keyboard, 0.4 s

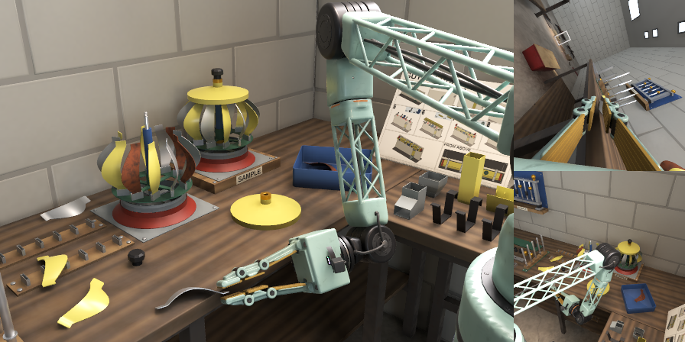R -53 582 808, -88 2 -47, -25 -86 44, 18. Base. Camera 1371, 0 38 92, 100 1 0

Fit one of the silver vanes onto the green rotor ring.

> x18
